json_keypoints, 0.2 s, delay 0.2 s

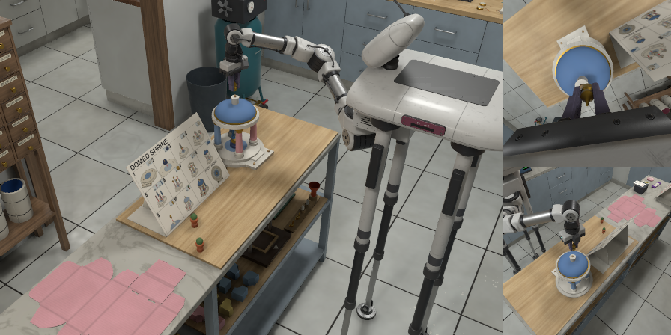R 778 13 349, 0 0 -100, 24 97 0, 21. Base. Camera -306 1683 1477, 41 -68 -61, -86 -52 0
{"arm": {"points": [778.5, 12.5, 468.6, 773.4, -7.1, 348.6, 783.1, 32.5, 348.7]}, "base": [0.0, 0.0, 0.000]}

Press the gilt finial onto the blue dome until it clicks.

{"arm": {"points": [787.1, -8.3, 465.8, 784.3, -18.0, 345.8, 789.4, 1.6, 345.8]}, "base": [0.0, 0.1, 0.000]}
